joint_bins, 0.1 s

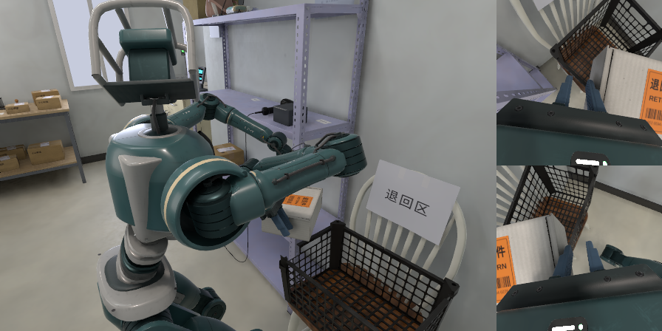R joints 100 10 -112 122 -100 100 165, 339 -91 863, 31 -45 -84, -81 -59 2, 26. L joints 103 32 -120 93 -82 33 3, 558 74 865, 33 -44 -84, -80 -59 0, 26. Torso joints 333. Base. Camera -148 -690 1406, 47 79 -40, 85 -52 -3

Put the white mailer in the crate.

128 128 128 128 128 128 128 70 128 128 128 128 128 128 128 70 128 138 116 128
